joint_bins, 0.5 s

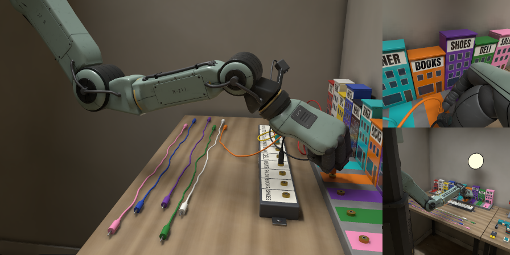R joints 54 31 73 11 -57 33, 583 -567 59, 54 11 -83, 20 -98 1, 0, tips 19 45 148, 22 69 150, 8 54 77, -13 51 68. Torso joints 541. Base. Camera 12 -1022 330, 46 84 -28, 88 -48 -1

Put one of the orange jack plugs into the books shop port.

128 128 128 128 128 128 0 128 125 130 128 130 129 128 128 130 128 127 130 128 128 128 128
